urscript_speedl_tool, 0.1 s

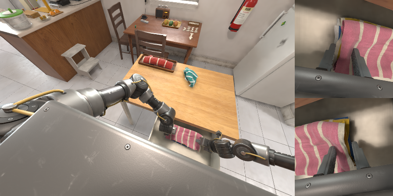R 381 769 113, -8 95 29, 92 18 -34, 34. L 165 770 199, 26 95 16, 90 -18 -38, 34. Base. Camera 1520, 0 84 54, 100 0 0

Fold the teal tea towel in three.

speedl(in_tool([0.009, 0.046, -0.007, -0.12, 0.00, -0.07]), a=5) # right
rq_move(183) # right
speedl(in_tool([0.008, -0.035, -0.006, 0.15, -0.06, -0.01]), a=5) # left
rq_move(182) # left
set_base([0.000, 0.000, 0.00])
